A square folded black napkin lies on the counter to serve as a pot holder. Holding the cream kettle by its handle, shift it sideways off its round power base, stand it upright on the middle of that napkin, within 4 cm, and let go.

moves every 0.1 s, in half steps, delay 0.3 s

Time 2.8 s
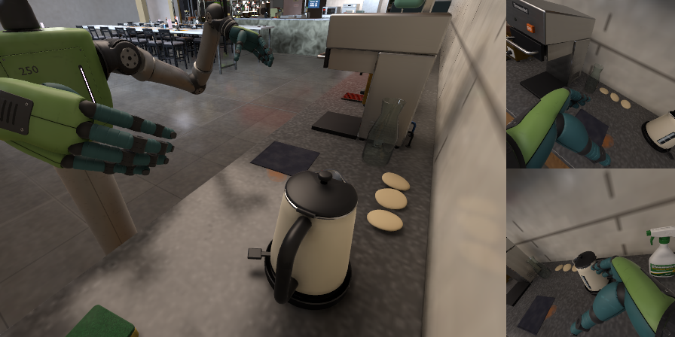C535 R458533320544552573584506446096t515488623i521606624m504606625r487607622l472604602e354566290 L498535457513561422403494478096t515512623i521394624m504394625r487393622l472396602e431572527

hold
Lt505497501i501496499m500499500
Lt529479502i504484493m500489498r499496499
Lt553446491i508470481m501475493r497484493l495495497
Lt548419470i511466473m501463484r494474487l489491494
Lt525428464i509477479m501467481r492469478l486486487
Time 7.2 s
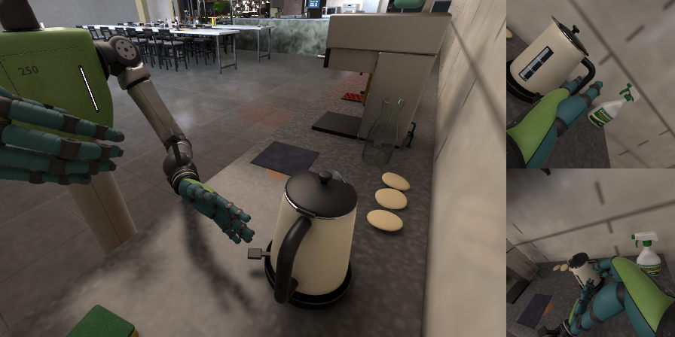C535 R448529311544552573584506446096t515488623i521606624m504606625r487607622l472604602e345564286 L468579315483504402402500517047t568412587i535354593m506346602r477352593l450376581e427608442

hold
hold
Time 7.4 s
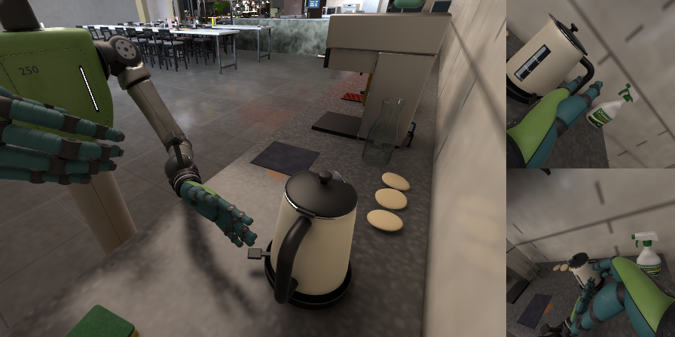C535 R448529311544552573584506446096t515488623i521606624m504606625r487607622l472604602e345564286 L468579314482503402402500518047t568412587i535354593m506346602r477352593l450376581e427608441

L517498484
L536496467
L547496456
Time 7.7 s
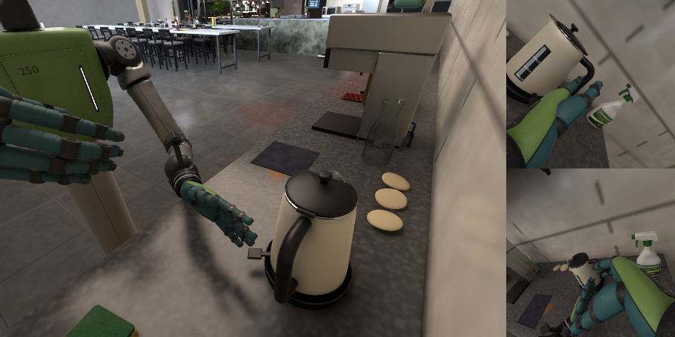C535 R448529311544552573584506446096t515488623i521606624m504606625r487607622l472604602e345564286 L469579314483503402402500517047t568412587i535354593m506346602r477352593l450376581e427608441

L549498456e532464458
L555498455e534458457
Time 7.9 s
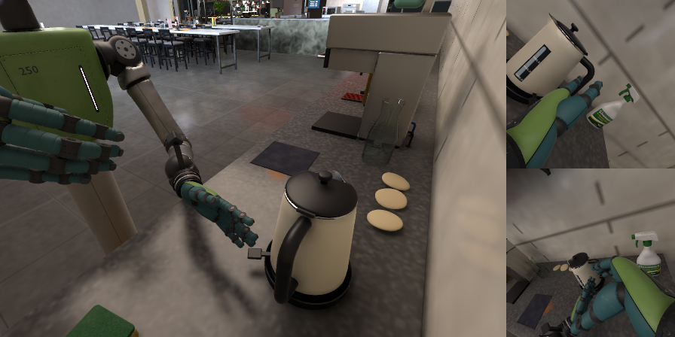C535 R447529311544552573584506446096t515488623i521606624m504606625r487607622l472604602e345564286 L470579312483503402401500517047t568412587i535354593m506346602r477352593l450376581e428607440

L560498451e532452452
L557500450e528448449
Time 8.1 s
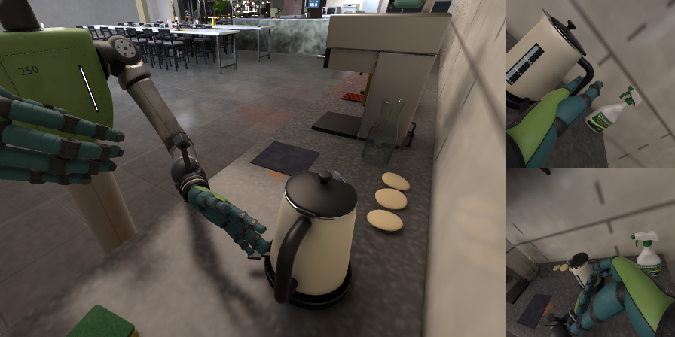C535 R448529311544552573584506446096t515488623i521606624m504606625r487607622l472604602e345564286 L475579307482503402402500518047t568412587i535354593m506346602r477352593l450376581e431604435

L555498451500498500500e530440446
L548494454e527438450
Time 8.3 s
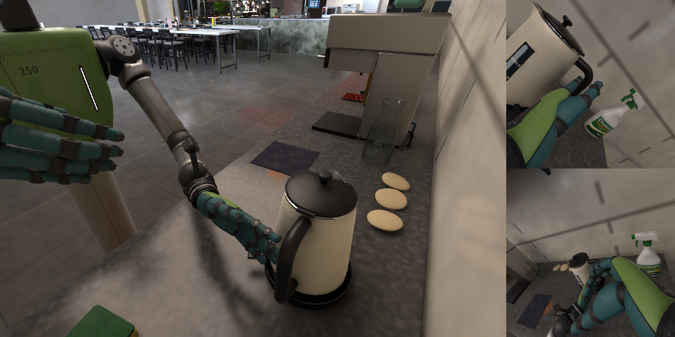C535 R448529311544552573584506446096t515488623i521606624m504606625r487607622l472604602e345564286 L481579302482503402402500518047t568412587i535354593m506346602r477352593l450376581e435599431

L539490458e521440452
L529488466e513448458
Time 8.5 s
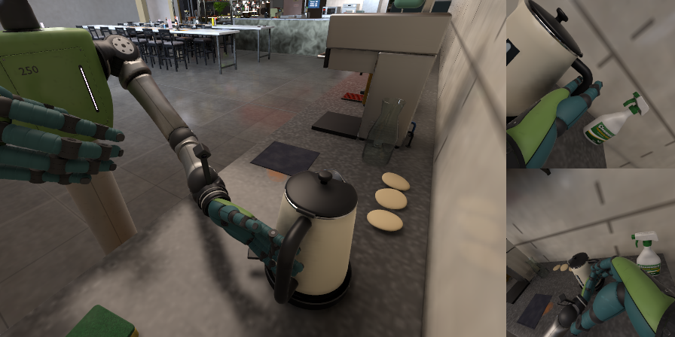C535 R448529311544552573584506446096t515488623i521606624m504606625r487607622l472604602e345564286 L489578295482503402402500518047t568412587i535354593m506346602r477352593l450376581e440590422

L523488473e507458465
L514492481e502470473
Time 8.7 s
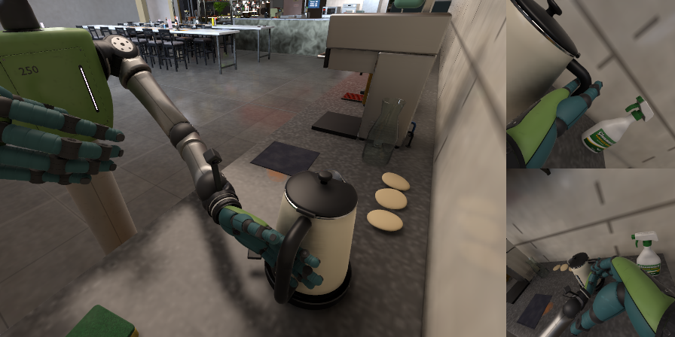C535 R448529311544552573584506446096t515488623i521606624m504606625r487607622l472604602e345564286 L493578292483503402402500517047t568412587i535354593m506346602r477352593l450376581e442586420

L509494485e500476480
L505494491
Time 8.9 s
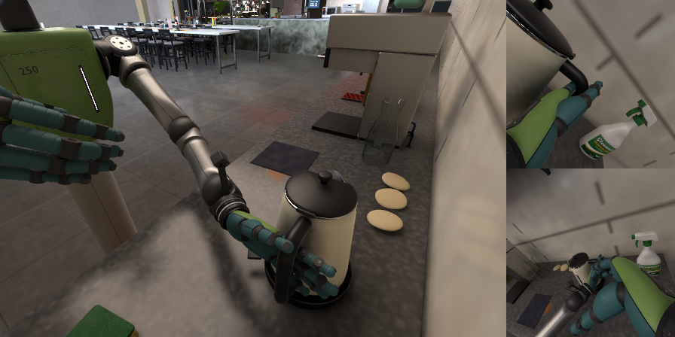C535 R448529311544552573584506446096t515488623i521606624m504606625r487607622l472604602e345564286 L497577288483503402402500517047t568412587i534354593m506346602r477352593l450376581e443580415

hold
Li501500499
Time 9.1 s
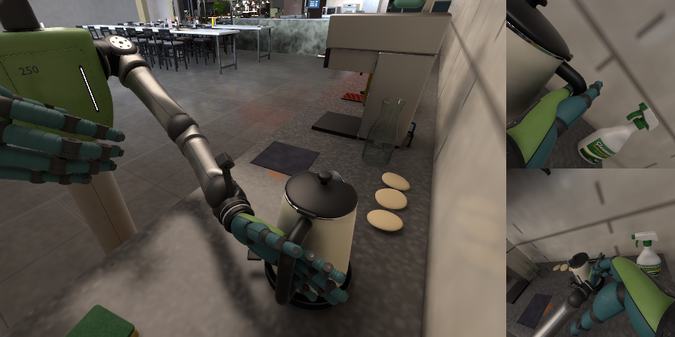C535 R448529311544552573584506446096t515488623i521606624m504606625r487607622l472604602e345564286 L498577286483503402401500517047t568412587i534354593m506346602r477352593l450376581e443577412

hold
hold
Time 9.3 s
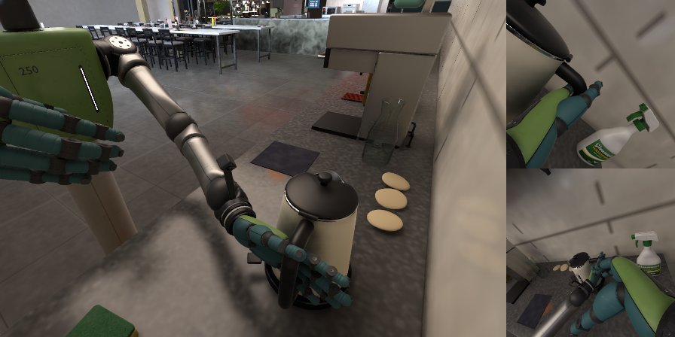C535 R448529311544552573584506446096t515488623i521606624m504606625r487607622l472604602e345564286 L499576285483502401401500517047t568412587i533354593m506346602r477352593l450376581e443576411

Lt500498498i500498497
Lt497493495i498502502m499497496r501500501l501500501
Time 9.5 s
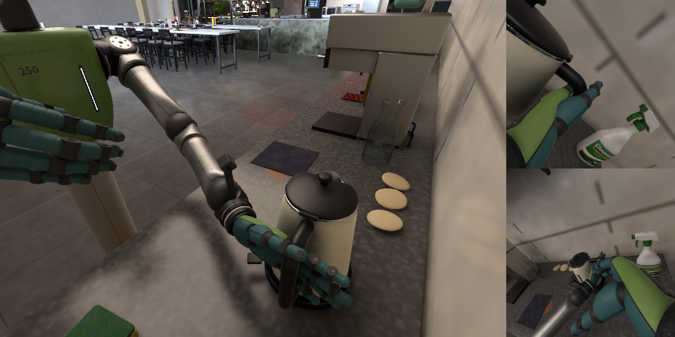C535 R448529311544552573584506446096t515488623i521606624m504606625r487607622l472604602e345564286 L499576285483502401401499517047t568412587i533354593m506346602r477352593l450376581e443576411

Lt492488491i497500500m499500499r503501502l503500501
Lt494489490i497501501r504501502l507501502
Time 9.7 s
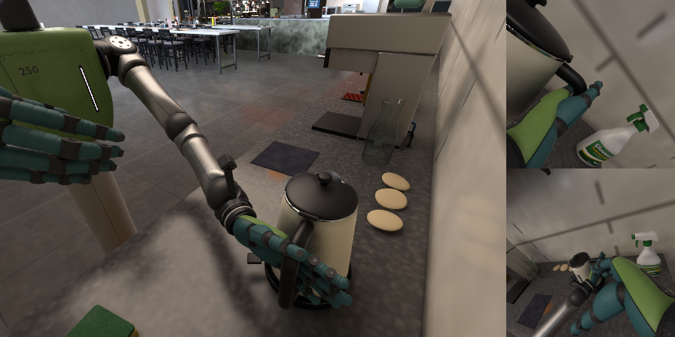C535 R448529311544552573584506446096t515488623i521606624m504606625r487607622l472604602e345564286 L499576285483502401401499517046t568412587i533355595m506346602r477352593l450376581e443576411

Li498499499m499499498r504500500l508501503
L500498500502500499500t491493496m499498498
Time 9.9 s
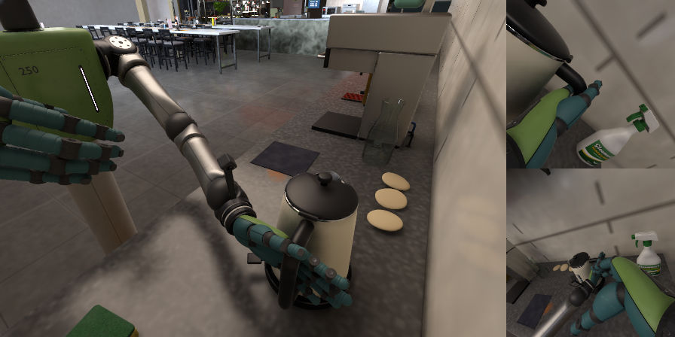C535 R448529311544552573584506446096t515488623i521606624m504606625r487607622l472604602e345564286 L499576285483502401401499517044t568410584i531356596m506346601r477352593l451376582e443576411

Lt492494498i502498497m500498498
L500500500t492495499i502508507m500503503r500499498
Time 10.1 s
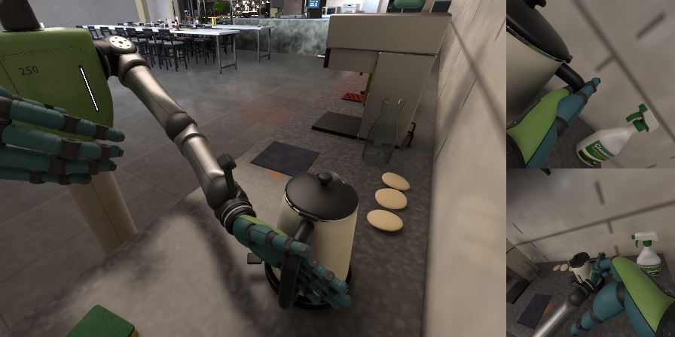C535 R448529311544552573584506446096t515488623i521606624m504606625r487607622l472604602e345564286 L499576285483502401401500517039t570406579i527357598m505348604r480353595l454376583e443576411

Lt495497500i500531517m500523515r501510508l501504503
Lt497499501i499552513m500548516r503534516l503518512
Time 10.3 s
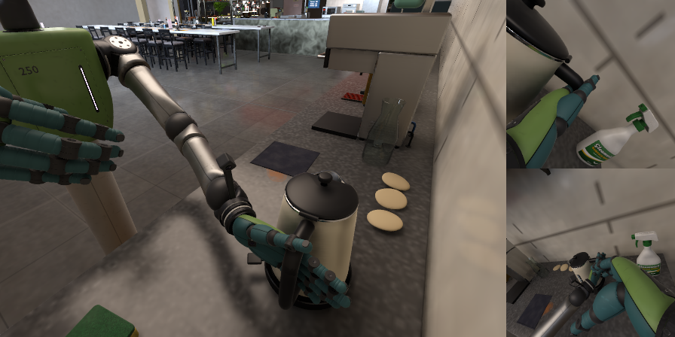C535 R448529311544552573584506446096t515488623i521606624m504606625r487607622l472604602e345564286 L499576285483502401401500517037t569404576i524356596m504348604r482354597l459377585e443576411

Lt494498502i500553499m500556503r504555511l506538512
Li501530492m500541493r503547499l506541502
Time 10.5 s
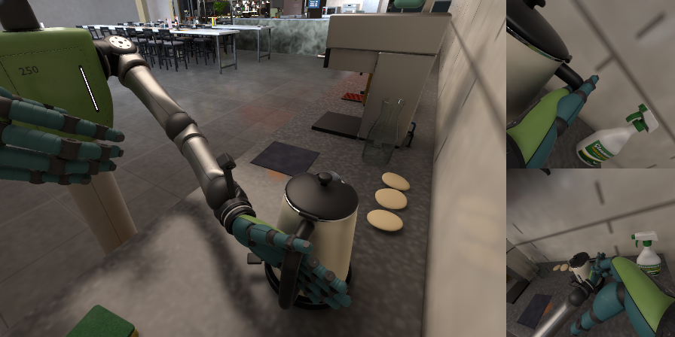C535 R448529311544552573584506446096t515488623i521606624m504606625r487607622l472604602e345564286 L499576285483502401401500517037t570404576i524357598m504348604r482355598l460377585e443576411

Lt495499501i501513495r501527494l505531495
Li501506498m500507496
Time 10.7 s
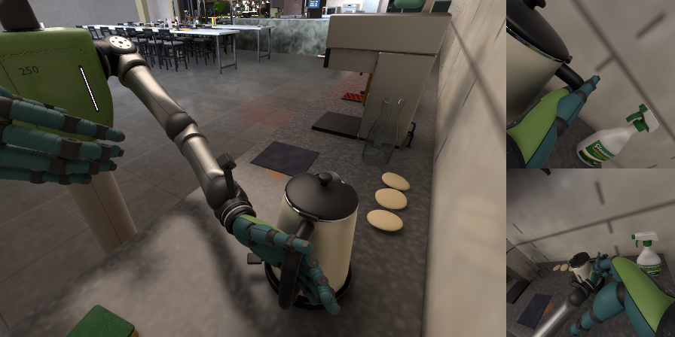C535 R448529311544552573584506446096t515488623i521606624m504606625r487607622l472604602e345564286 L499576285483503401401500517010t570406578i522388614m504374619r484370609l461384591e443576411

Lt495498500i501505498r500506497l502510497
Lt495497500m500504498r501507496l501509496
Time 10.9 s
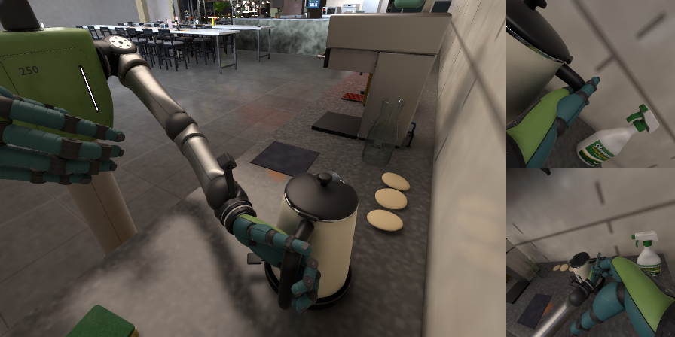C535 R448529311544552573584506446096t515488623i521606624m504606625r487607622l472604602e345564286 L499576285483503401401500517000t569406580i523415606m504409615r486409612l466415598e443576411

Lt496497500i500500501m500518489r501519487l501505497
Lm501526477r501525477
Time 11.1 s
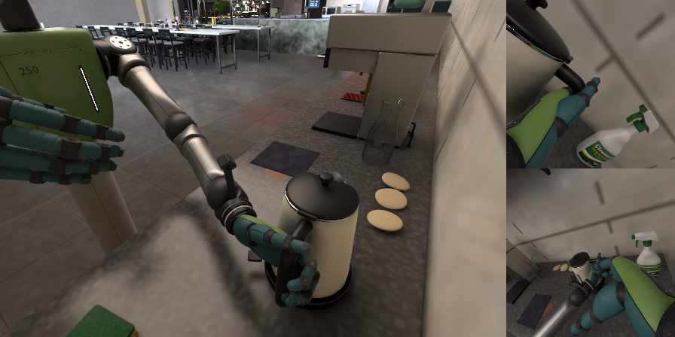C535 R448529311544552573584506446096t515488623i521606624m504606625r487607622l472604602e345564286 L499576285483502401401500517000t568407580i523419605m504415612r486418609l467425594e443576411

Li500499501m501523475r501521476l500502499
Li500506495m499502498r500502498l501506495
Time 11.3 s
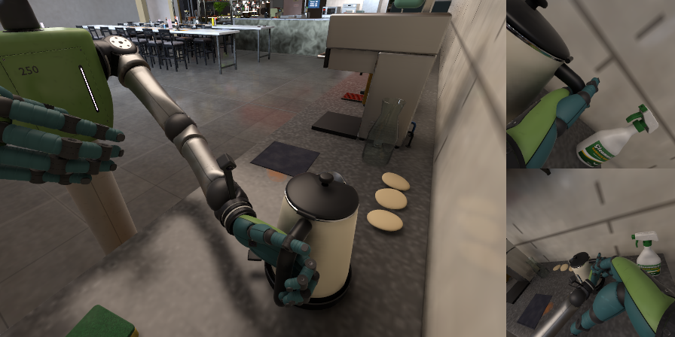C535 R448529311544552573584506446096t515488623i521606624m504606625r487607622l472604602e345564286 L499576285483502401401500517000t568407580i523421604m504417611r487422606l468429592e443576410

Lt494496499i500507495m500501498r500501498
Li500507496m500501498r500501498l501506496
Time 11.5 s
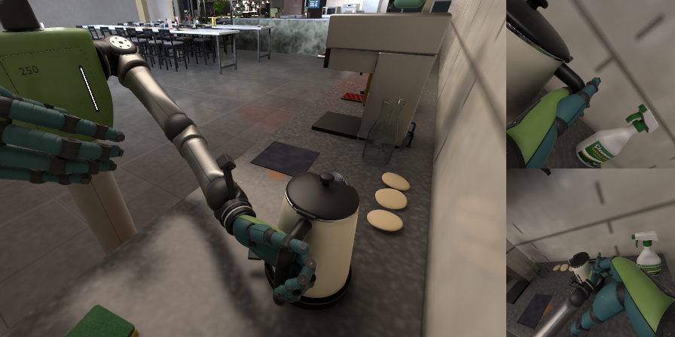C535 R448529311544552573584506446096t515488623i521606624m504606625r487607622l472604602e345564286 L499576285484501401401501516000t570408581i523420605m506439593r488443588l468429592e442576410

Li500506497m500502497r500502497
Li500507496m500502496r500502497l501505497
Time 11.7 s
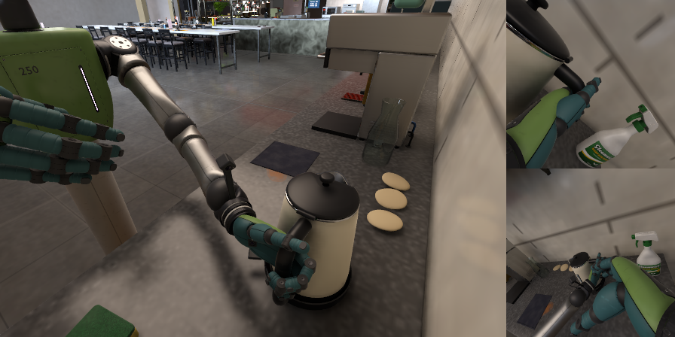C535 R448529311544552573584506446096t515488623i521606624m504606625r487607622l472604602e345564286 L499576285484501401401501516000t570408581i523422604m505443588r488446584l468431591e442576410

Li499506496m500502496r500502497
Li500505497
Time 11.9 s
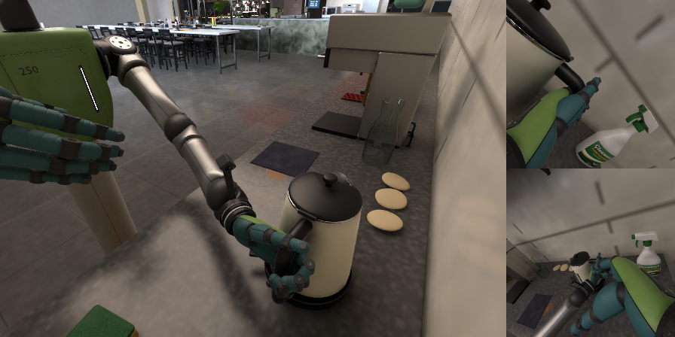C535 R448529311544552573584506446096t515488623i521606624m504606625r487607622l472604602e345564286 L499576285484501401401501516000t570408580i523427600m505442588r488446584l469433589e442577410

Li500504497m500502497r500501497
Lm500502497r500501497
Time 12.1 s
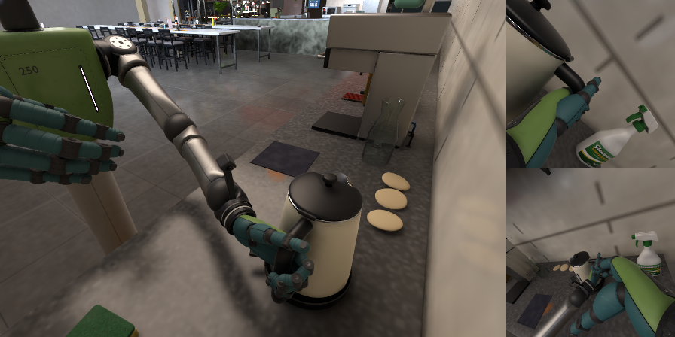C535 R448529311544552573584506446096t515488623i521606624m504606625r487607622l472604602e345564286 L499576285484501401401501516000t570408580i523430598m505443587r488446583l469434589e442577410

Li500503497m500501497
L498498496504502498500i500503497m500501497r500501497
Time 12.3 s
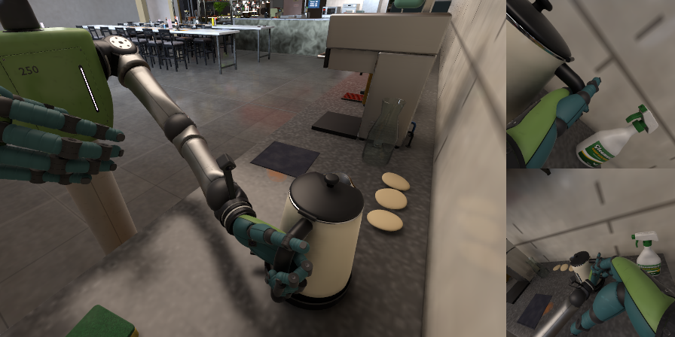C535 R448529311544552573584506446096t515488623i521606624m504606625r487607622l472604602e345564286 L499576285484501401401501516000t570408580i522433596m505445584r488447581l469436588e442577410

L498496496504502494500i500503497m500501497
L498490496503500492500i500503497m500501497r500501497
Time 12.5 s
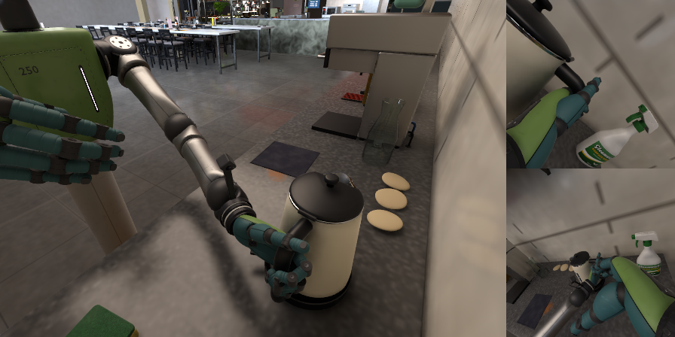C535 R448529311544552573584506446096t515488623i521606624m504606625r487607622l472604602e345564286 L499576285484501401401501516000t571408580i523435594m505446582r488448580l469436588e442576410

L498482496502500490500i500503497m500501497r500501497l500502499
L498470494502502488500i500503497m500501497r500501497
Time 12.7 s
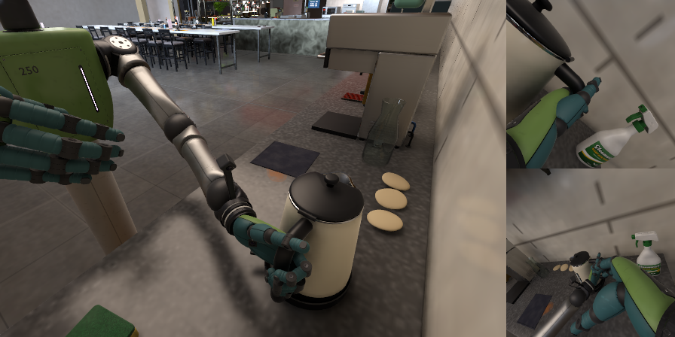C535 R448529311544552573584506446096t515488623i521606624m504606625r487607622l472604602e345564286 L499576285483501401401501517000t571408580i522436592m505446581r488448580l469436587e442576410

L498460496504502488500i500503497m500501497r500501497l500502499
L498450496506502484500m500501496r500501497
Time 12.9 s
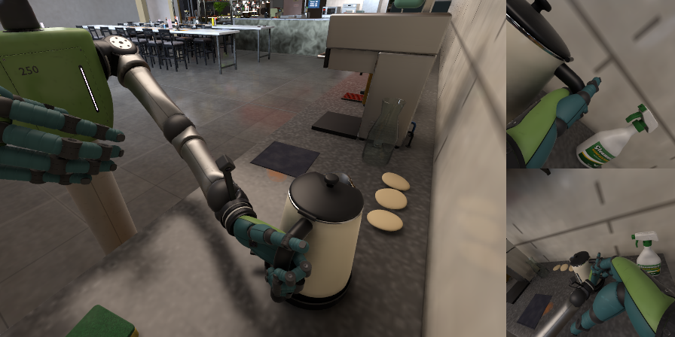C535 R448529311544552573584506446096t515488623i521606624m504606625r487607622l472604602e345564286 L500576285484501401401503516000t570408580i522437591m505447580r488449579l469437587e441577410

L499446498512502482500i501502497r500501496l500502498
L499454498516500480500i501502497m500501496
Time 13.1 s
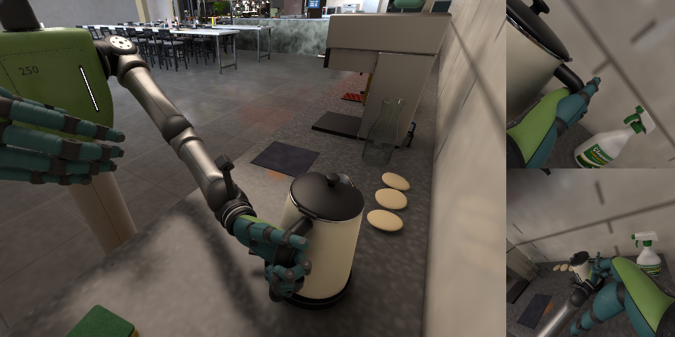C535 R448529311544552573584506446096t515488623i521606624m504606625r487607622l472604602e345564286 L499573285484498401401506516000t570407580i522437589m505449579r488451578l469439587e440577409

L497466499516500482500r500500496l500502498
L497476499i500502497m500501496r500500496
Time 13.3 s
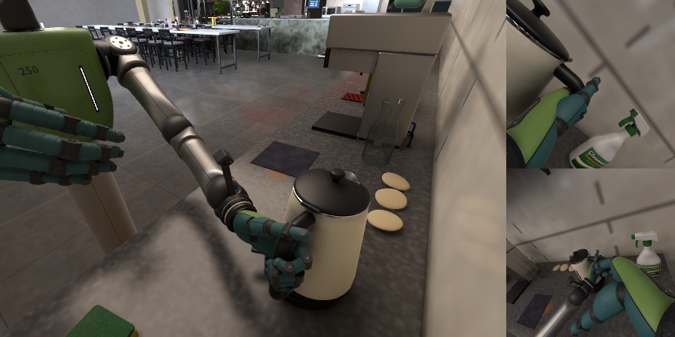C535 R448529311544552573584506446096t515488623i521606624m504606625r487607622l472604602e345564286 L499569285484497401402508516000t570407580i522438588m505450578r488452578l469440587e441577409

Lr500500496
L499494498511500489500i500502497r500500496l500501499
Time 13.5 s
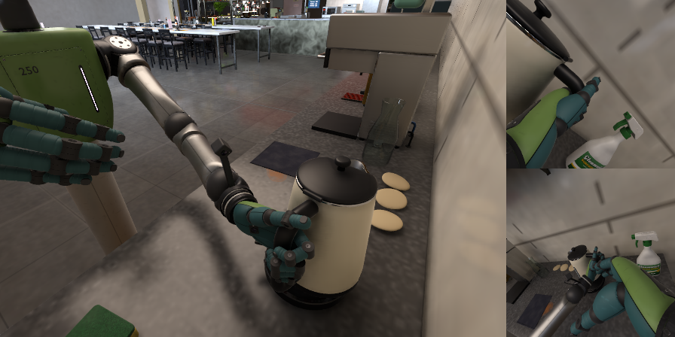C535 R448529311544552573584506446096t515488623i521606624m504606625r487607622l472604602e345564286 L499565285483499401402511516000t570408580i523438586m505451577r488454577l470441587e443575410

L499494498512500488500m500500497r500500496
Lm500500497l500501499
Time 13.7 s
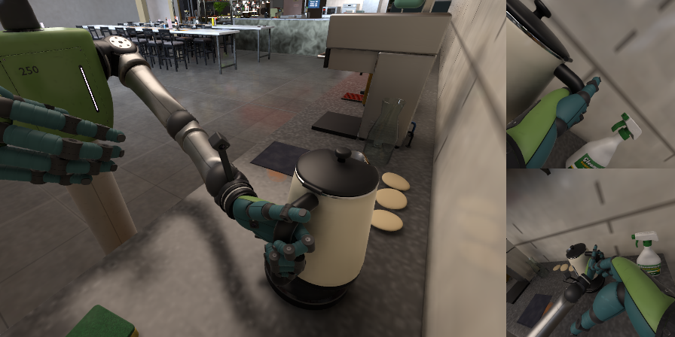C535 R448529311544552573584506446096t515488623i521606624m504606625r487607622l472604602e345564286 L499563285483501401402513517000t570408580i523439585m505452576r489455576l470442586e445574411

L497494499512500488500i500502498m500500497r499500497l500501499
Lm500500497r499500497
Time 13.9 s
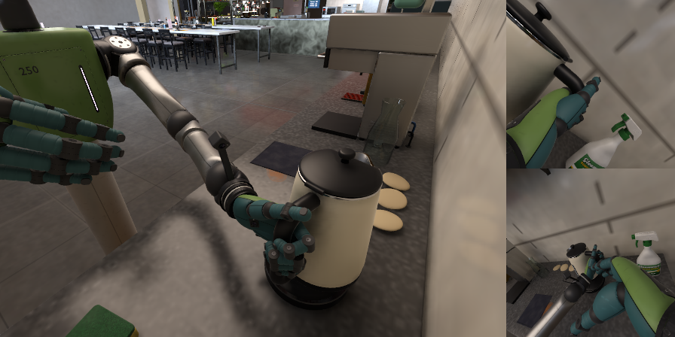C535 R448529311544552573584506446096t515488623i521606624m504606625r487607622l472604602e345564286 L499563285483501401402513517000t570408579i522439584m505453575r489456575l470442586e444574411

Ll500501499
Lm500500497r500500496
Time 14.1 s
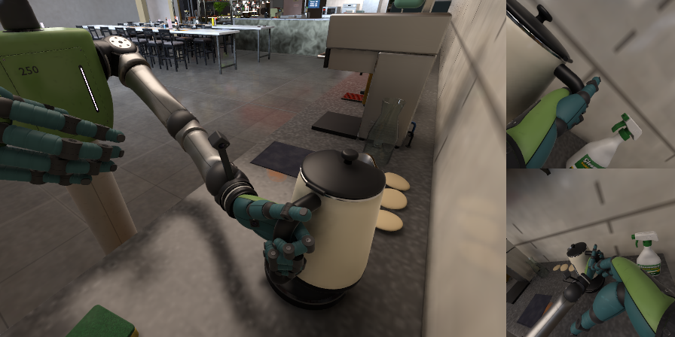C535 R448529311544552573584506446096t515488623i521606624m504606625r487607622l472604602e345564286 L499563285484502401402513517000t570408579i522440583m505454574r489457574l470442586e445574411

L497492499l500501499
L497490497
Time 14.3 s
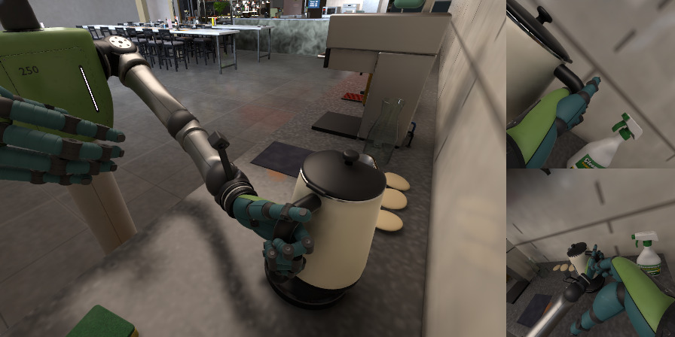C535 R448529311544552573584506446096t515488623i521606624m504606625r487607622l472604602e345564286 L499563285484502401402513517000t570407579i522440583m506454574r488458574l470443586e445574411

L497490497m499500497r500499496l500501499
hold
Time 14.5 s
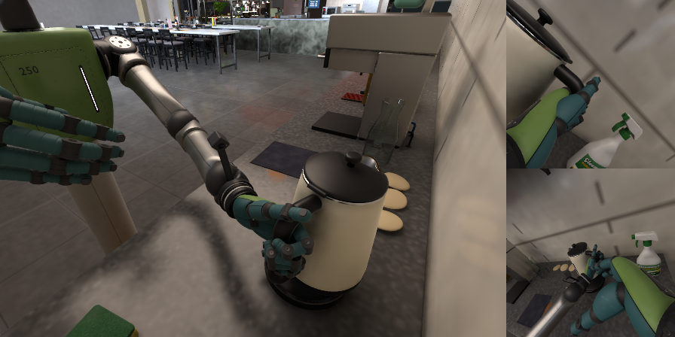C535 R448529311544552573584506446096t515488623i521606624m504606625r487607622l472604602e345564286 L499563285484502401402513517000t570407579i522441583m506455573r488459573l470443586e445574411

Lr500499497
Lm500500498r499499497l500501499
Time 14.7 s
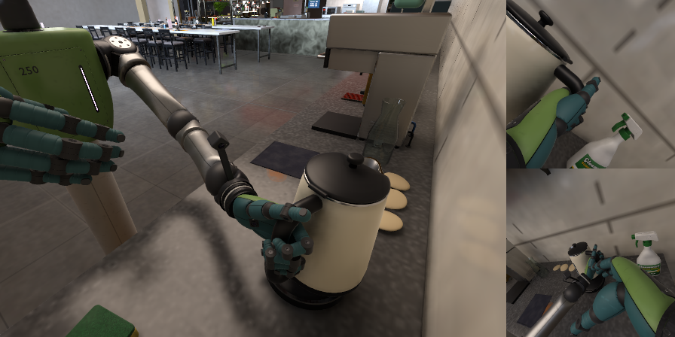C535 R448529311544552573584506446096t515488623i521606624m504606625r487607622l472604602e345564286 L499563285484502401402513517000t570407579i522441583m506456573r489459572l470444585e445574411

L497494503
L499492518510500487500m500500498
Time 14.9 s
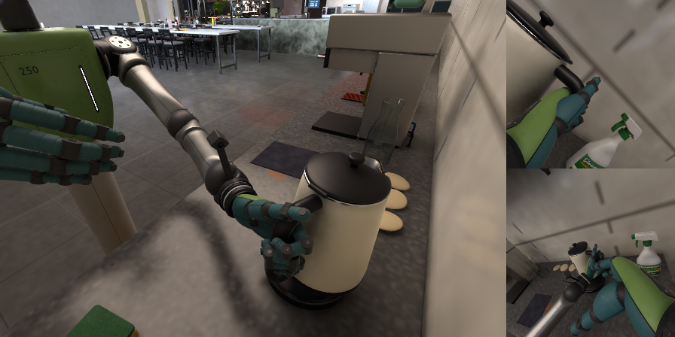C535 R448529311544552573584506446096t515488623i521606624m504606625r487607622l472604602e345564286 L499563284484502401402513517000t570407579i522441583m505456572r489460572l470444585e445574411

L499492535r500499497
L500492556e530526567
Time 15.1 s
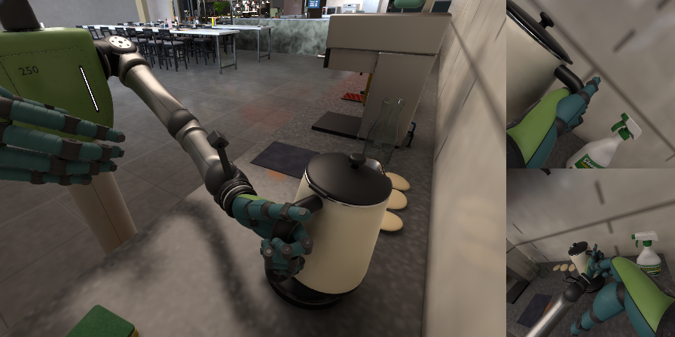C535 R448529311544552573584506446096t515488623i521606624m504606625r487607622l472604602e345564286 L499563284484503401402513517000t570407579i522441583m505457572r489460571l470444585e445574411

L497494575511498489500m500500498r500499497e536530585
L496494588e541526602
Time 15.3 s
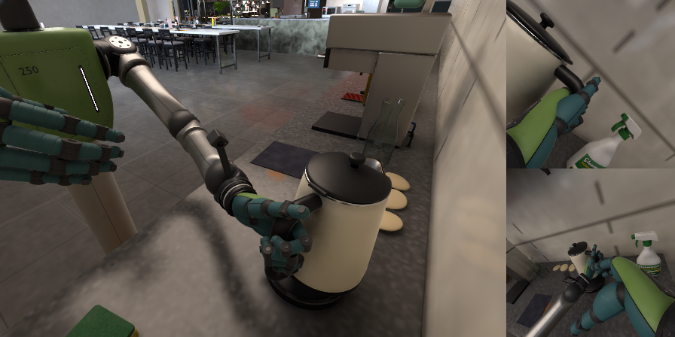C535 R448529311544552573584506446096t515488623i521606624m504606625r487607622l472604602e345564286 L499562286484502401402514517000t570407579i522441583m505457571r488461571l470445585e445575413

L495490597510498487500e538522610
L497492601510498487500m500499498r499499497e530518607
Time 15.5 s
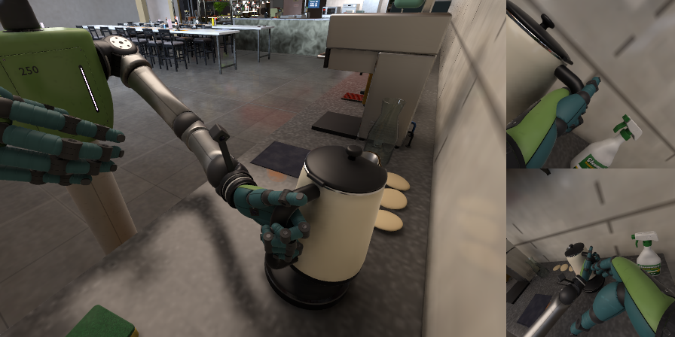C535 R448529311544552574584506446096t515488623i521606624m504606625r487607622l472604602e345564286 L499562292484502401402514516000t570407579i522441583m505457571r489461571l470445585e447579419

L499492600510496487500e525512607
L500492602510494487500e521506606
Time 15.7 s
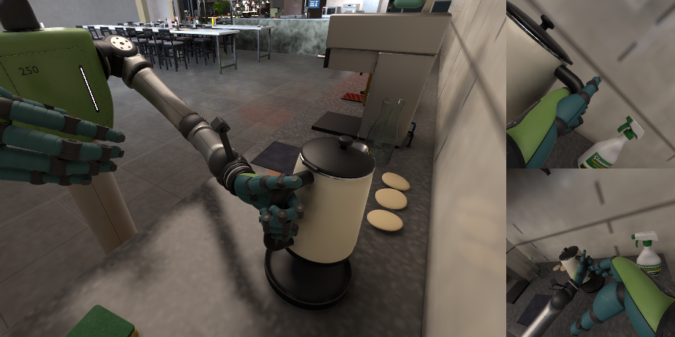C535 R448529311544552574584506446096t515488623i521606624m504606625r487607622l472604602e345564286 L499563302485503401402514515000t570407579i522441583m505458571r489462570l470445585e450584429

L501492601510494487500r500499497e516502604
L502494603510494487500e510500606
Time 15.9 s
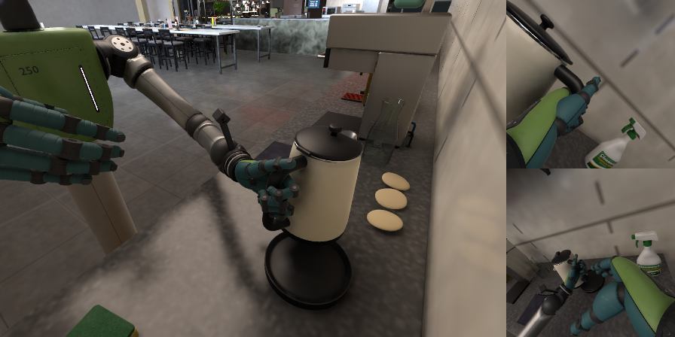C535 R448529311544552574584506446096t515488623i521606624m504606625r487607622l472604602e345564286 L499563313487503401402515514000t570407579i522441583m506458571r489462570l470445585e451588440

L502496603510494487500e505496604
L502496603510492487500e498494603
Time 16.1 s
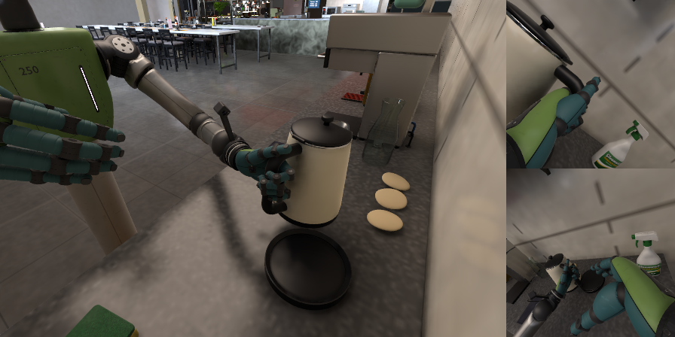C535 R448529311544552574584506446096t515488623i521606624m504606625r487607622l472604602e345564286 L500563324489503401402516511000t570407579i522441583m506458571r489462570l470445584e451591450

L505498604510492487500m499499498r499499497e492492601
L505498604510490487500e487490599
